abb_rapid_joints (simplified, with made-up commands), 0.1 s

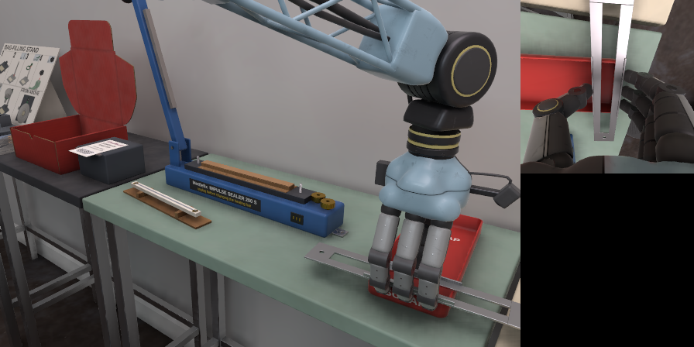R joints 90 76 52 58 124 -69 -36, 382 -820 45, -1 0 -100, -99 15 1, 47, tips 0 -37 176, 30 34 178, 0 34 178, -30 34 178. Torso joints 531. Base. Camera -168 -847 382, 85 40 -35, 43 -90 0
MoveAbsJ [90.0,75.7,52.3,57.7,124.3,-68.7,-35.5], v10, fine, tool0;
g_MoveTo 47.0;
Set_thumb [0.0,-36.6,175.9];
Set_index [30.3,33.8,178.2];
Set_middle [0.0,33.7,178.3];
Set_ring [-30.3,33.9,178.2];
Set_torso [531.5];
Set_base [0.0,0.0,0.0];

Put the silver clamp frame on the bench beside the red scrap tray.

MoveAbsJ [90.0,75.7,52.3,57.6,124.2,-68.7,-35.6], v10, fine, tool0;
g_MoveTo 51.5;
Set_thumb [0.0,-45.1,179.9];
Set_index [30.3,53.8,180.7];
Set_middle [0.0,43.2,181.3];
Set_ring [-30.3,56.4,180.2];
